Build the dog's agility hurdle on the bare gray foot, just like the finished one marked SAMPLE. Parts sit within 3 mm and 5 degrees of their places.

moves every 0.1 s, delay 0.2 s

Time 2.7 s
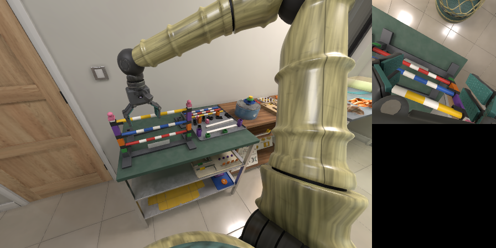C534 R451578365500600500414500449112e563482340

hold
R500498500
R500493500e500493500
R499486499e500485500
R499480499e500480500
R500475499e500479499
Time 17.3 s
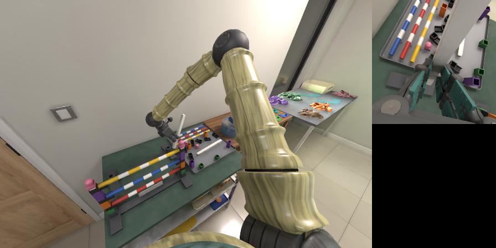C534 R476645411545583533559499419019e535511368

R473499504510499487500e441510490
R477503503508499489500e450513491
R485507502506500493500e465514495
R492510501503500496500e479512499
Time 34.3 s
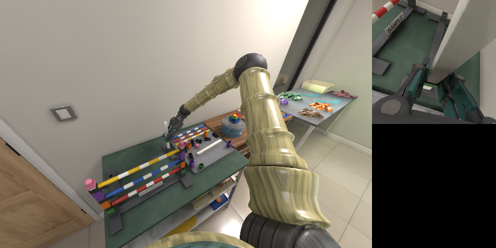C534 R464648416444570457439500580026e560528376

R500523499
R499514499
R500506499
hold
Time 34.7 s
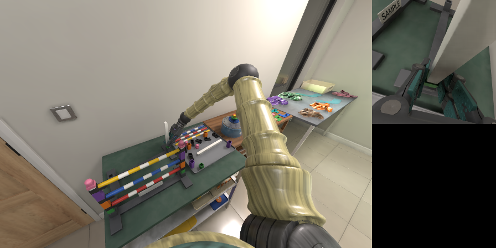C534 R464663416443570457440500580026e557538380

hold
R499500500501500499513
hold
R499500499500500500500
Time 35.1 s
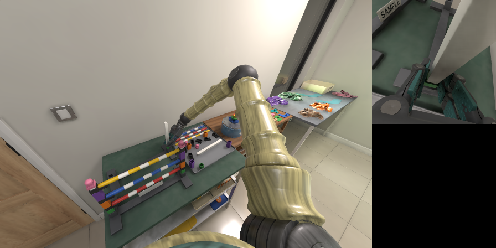C534 R464665416443570457440500580026e557539380

R500500499
R501498501
R506492505
R512484509
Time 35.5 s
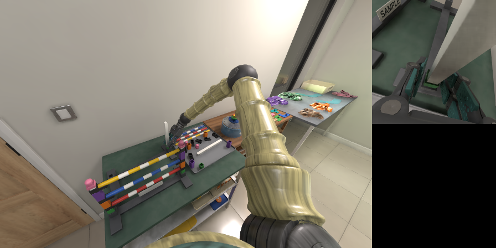C534 R464665416444571457440500580039e557538380

R519475513
R526470517501500499500
R533479515505500494500e512477489
R537493510508500488496e502472487
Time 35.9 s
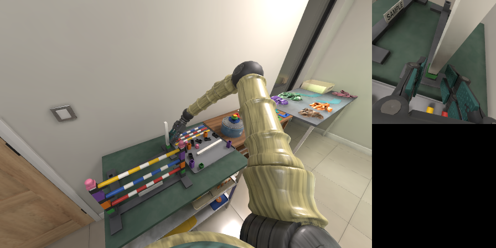C534 R471657421444571458440500580039e560535379

R536504505510500485500
R534509503512500484500
R534511502512500484500
R534511502511500483500
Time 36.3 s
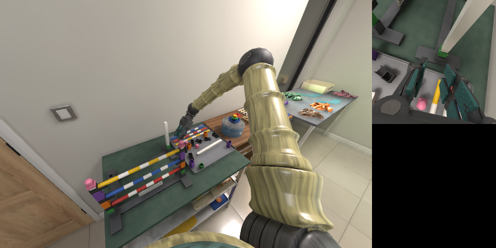C534 R487655426457584468440500580035e562524373

R535511502511500483500
R535510503512500483500
R537510503512499483500
R537508503512500484500
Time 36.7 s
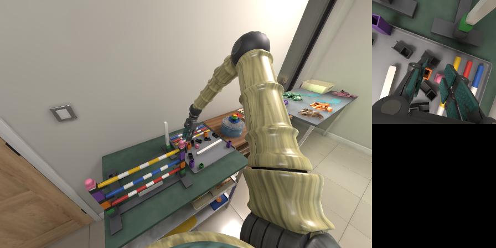C534 R502660427478596484441500580035e552512368

R537507504512500484500
R538506504511500483500e452493491
R538506504511500483500e447497491
R537505504512500484500
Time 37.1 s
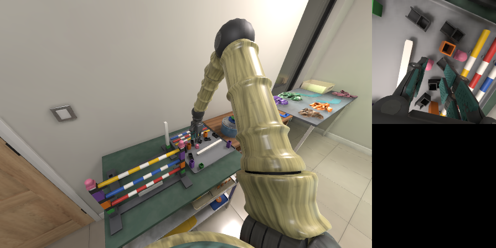C534 R518663429501600501440499580035e536505363

R537503504512500483500
R536502503511500483500
R536501503512500483500
R536502504512500484500
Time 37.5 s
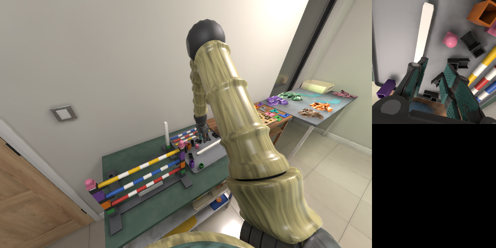C534 R535665431524596518441500580035e513506360

R532505503510500485500
R527508503509500487500
R518512501507499490500
R510513500504499494500
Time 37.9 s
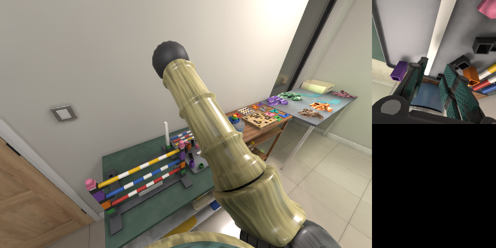C534 R550667433543584532441500580035e487519357

R504509500502500497500
hold
hold
hold
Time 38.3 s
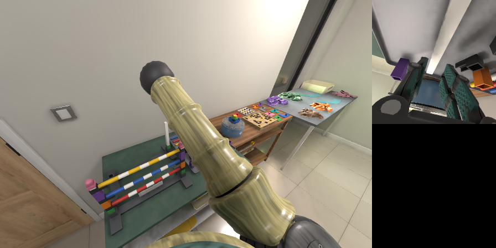C534 R554671433549579536440500580035e474532356

R500505498
R501511498
R501515498
R500516499
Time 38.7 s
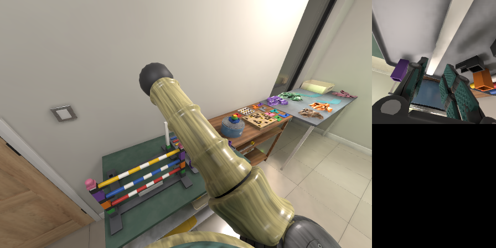C534 R554673433549579536440500580035e473533356

R499513499
R499509500
R500504500
hold
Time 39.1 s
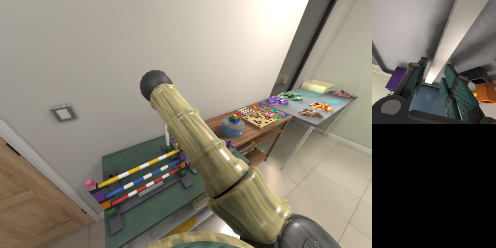C534 R554679433549579536440500580035e472539358

hold
R499499500500500500477
hold
hold
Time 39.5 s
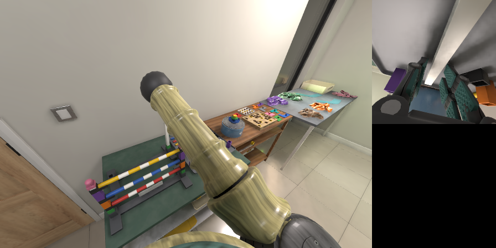C534 R554680433549579536440500580034e472540359

hold
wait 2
R500490500500500500490
R499480499
R490472493498500502500
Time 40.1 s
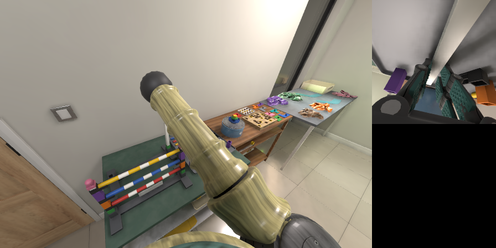C534 R554680433549579536440500580019e472540358

R480470486496500505500
R468474480495500507500
R460481475493501509500
R456485474492501510500
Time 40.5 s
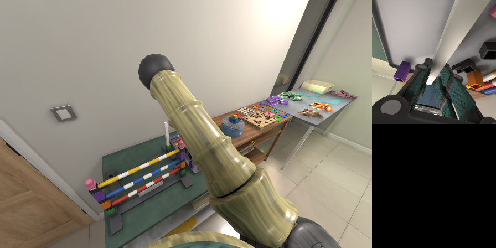C534 R548668429545583534440500580019e475526354

R455487473492501511500e534456488
R455489473492500512500e536461490
R454489474491500512500e534466491
R452490474491500511500e533471493
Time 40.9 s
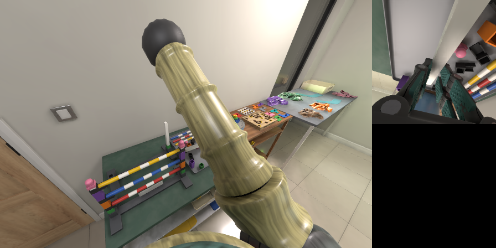C534 R529661417533591524441500581019e484507347

R452490475492500511500
R452491475492501512500
R452491475491501512500
R450491476491500512500
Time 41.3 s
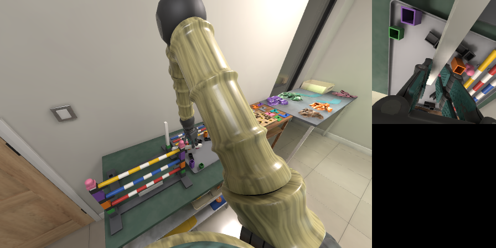C534 R508657406518597513441500581019e496495342

R450492478492500512500
R449493478491500512500
R449493478491500512500e530500511
R450493479492500512500
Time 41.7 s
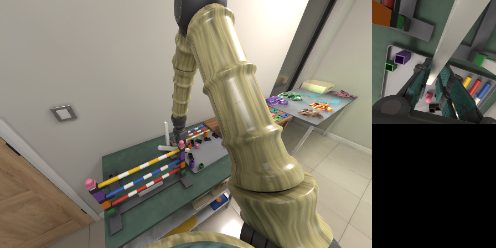C534 R487653396502600501441500581019e507489342

R449494480492500513500
R448495480491500513500
R448496480491500512500
R449496481491500512500
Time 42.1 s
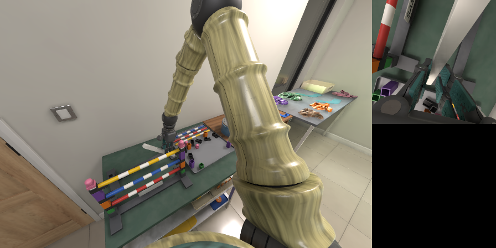C534 R468650388487599491441500581019e516490346

R448495481491500512500
R448494481492500513500e516523524
R448495482492500513500e514526525
R448494482491500512500e510528525
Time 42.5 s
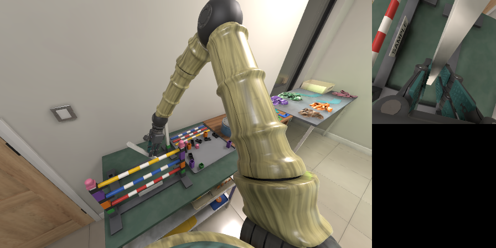C534 R443648378469592477440501580019e521496353

R448494483491500512500
R448493482491500512500
R449493483492500512500
R449494483492500513500
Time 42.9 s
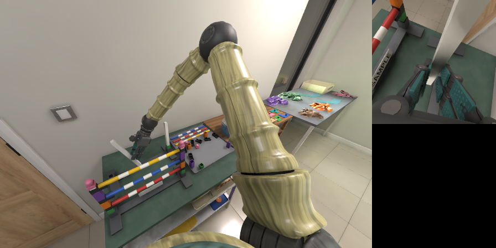C534 R420645370455582465440501580019e523507363

R449496483491500512500
R454499485492501511500
R461503488493501510500
R474507491495500507500
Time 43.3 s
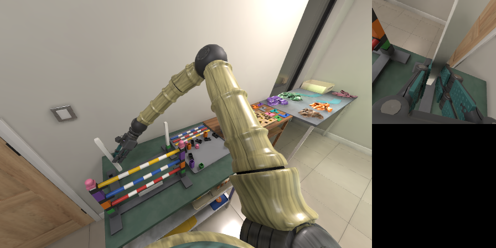C534 R398643363443569456439500580019e521521371

R486509496498500504500
R494507498499501502500
hold
hold
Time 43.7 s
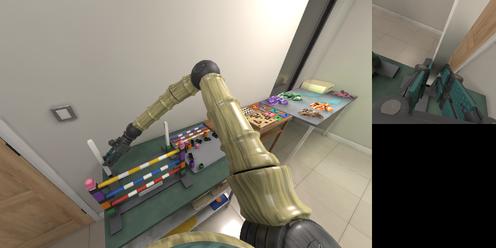C534 R388646359437561452439500580019e518534376

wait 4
R500500500
hold
hold
hold
R500506499
R501512499
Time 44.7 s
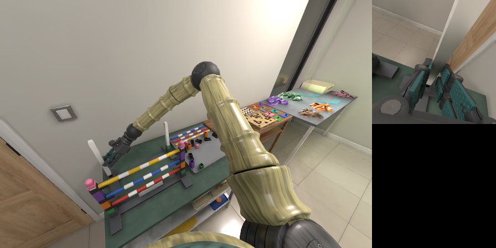C534 R388646360437561453440500580019e518535377

R501513500
R500509500
R500507499
R500505499
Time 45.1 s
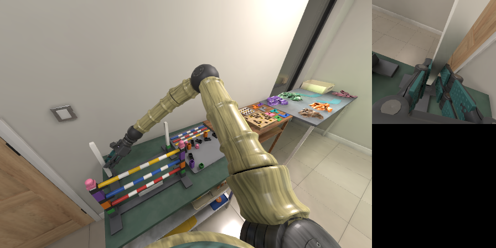C534 R389651359437561453440500580019e518538378

R500503500
hold
hold
hold
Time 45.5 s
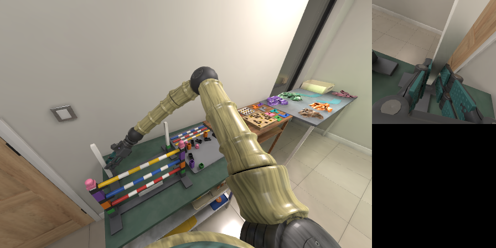C534 R389653360437561453440500580019e517540379

hold
R500505499
R500511499
R500514499
R500514500e499514504
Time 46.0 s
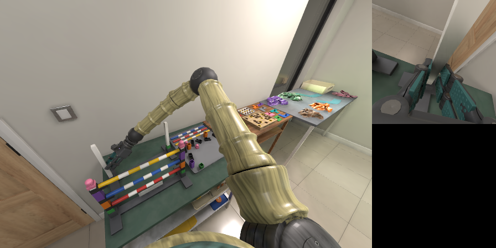C534 R389655359436561453440499580019e517541379

R500511500e499511503
R500508500e499508502
hold
hold
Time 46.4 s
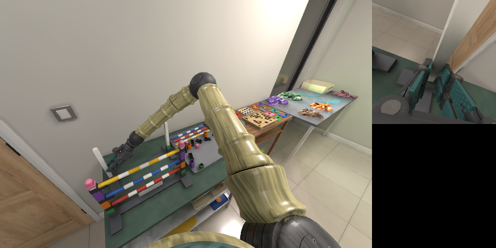C534 R389660359436561453440500580019e517546380

R500500500
hold
hold
hold
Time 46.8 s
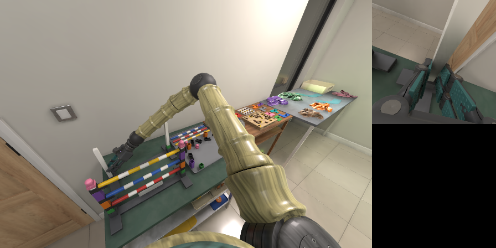C534 R389660360436561452440500580019e517546381

R500500500500500500513
R500501500
R499502499
hold
R502498501
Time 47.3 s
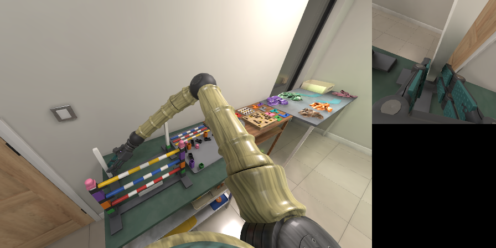C534 R389660360436561452440500580025e517547381

R509491506
R518486510501498499500
R531482512501496498500
R541482510502493497510
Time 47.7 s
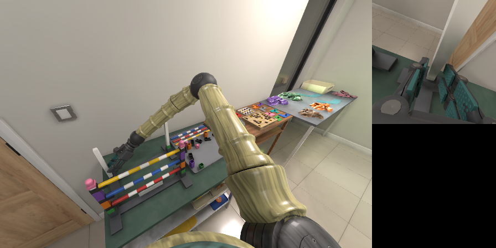C534 R390659360436561453440500580032e519545381

R548484506504490496500
R552487504505488495500
R554489502505487494500
R555491502505486494500e520472489
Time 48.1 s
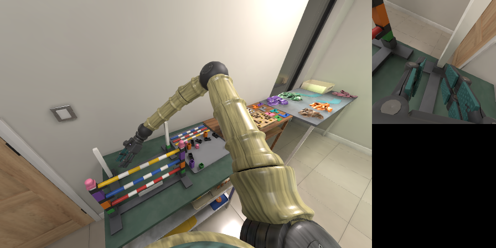C534 R407652365443565449433499574042e528533378

R555491503505486495500e521476490
R555492505505486495500e521479490
R555494507504486496500e522482490
R555496509503485497500e522487492
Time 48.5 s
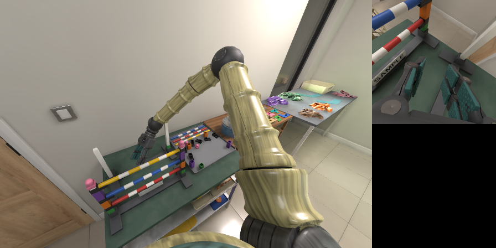C534 R431648367458573445420499560042e538521374

R555499512503485497500e522492495
R554503515502485498500
R551507518500484499500
R549511521499483499500
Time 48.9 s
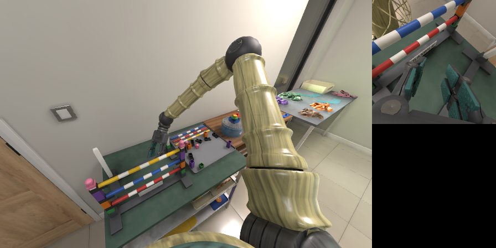C534 R455646371473578443409499542042e549516370

R547515525498483499500
R545517528498482500500e507522511
R544518530497482500500e505525512
R542520530496482499500e499525512
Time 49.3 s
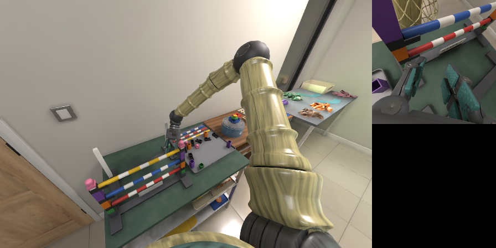C534 R477650380488577437402499519042e557520372

R540522531496481499500e494527513
R537524531497482499500e492528513
R532525527497485499500
R525524521498488499500
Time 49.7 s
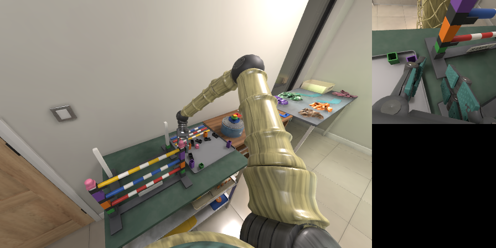C534 R495658394505573432400499492042e558531377

R514521512499492499500
R506515505
R502507501500498500500
hold
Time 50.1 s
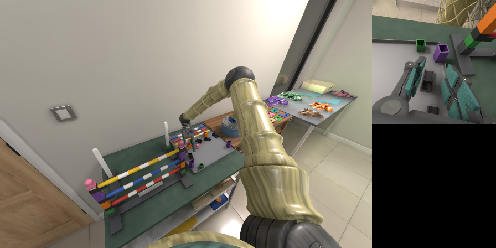C534 R506668403517571431403499475042e554541381

hold
R499500500
hold
R499504500
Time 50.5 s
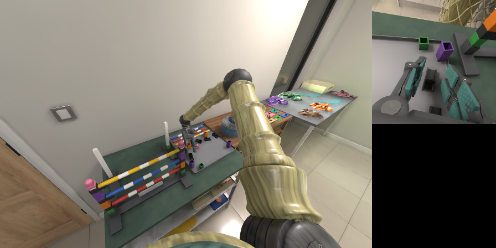C534 R507670404518571432404499473042e553542382

R499509500500498500500
R499514500
R499516500
R500514500
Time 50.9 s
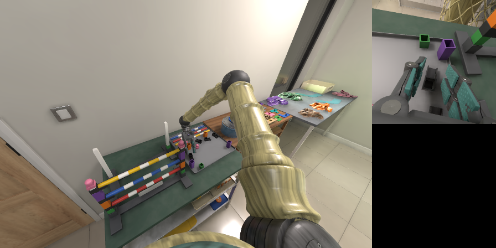C534 R506673404520571432404499472042e552544383

R500510500
R500505500
hold
hold
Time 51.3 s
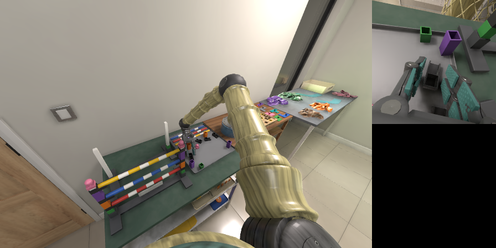C534 R506679404520570432404499472042e550548384

R500499499501500500480
hold
hold
hold
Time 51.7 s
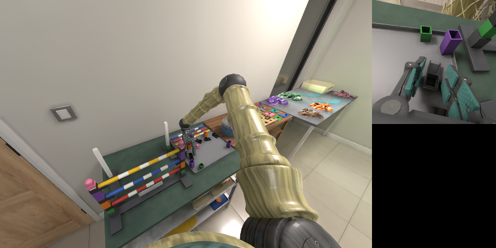C534 R506679404520571432404499472037e550548384

R499500500500500499493
hold
R500500499500500500500
R500500499
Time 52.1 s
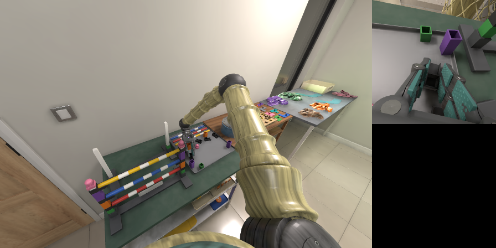C534 R506679404520571432404500472026e549548384

hold
hold
R500490500e507495498
R499478500500501500500
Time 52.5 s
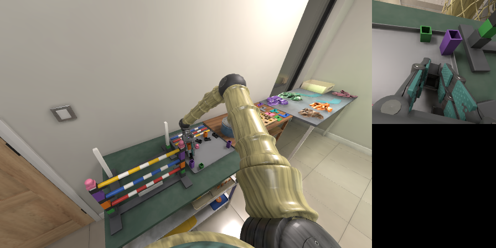C534 R506679404520571432404500472026e549548384

R496466500500504500500
R492458499500508500500
R486455500499513500500
R483456501499517500500e518479490
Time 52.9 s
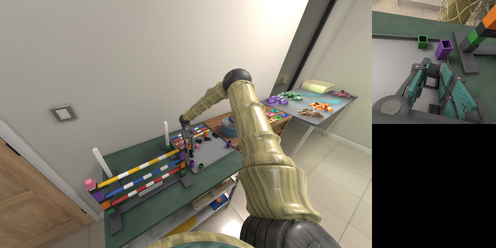C534 R505668404517571432403500476026e553542382

R483458502499519500500e521481490
R483460501499519500500e519480489
R482459501500519500500e517479488
R482457501500519500500e518478486
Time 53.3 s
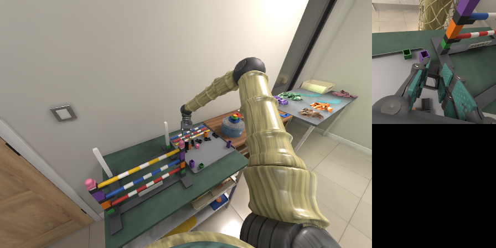C534 R499651405501571430400500498026e560532377

R482456501499519500500e518478485
R482455502499519500500e516477485
R481455503500518501500e515477484
R480456503500518501500e513477483
